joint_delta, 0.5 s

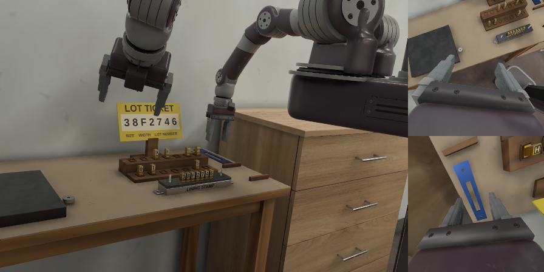R joints 20 80 -4 66 6 37 7, 549 -356 861, 3 5 -100, 52 85 6, 58. L joints 44 15 36 113 81 43 7, 393 297 1056, 53 -43 -73, -76 -63 -19, 94. Torso joints 822. Base. Camera -80 825 1147, 49 -85 -21, -85 -52 10

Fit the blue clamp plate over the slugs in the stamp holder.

R502595470370435574478500 B500500500
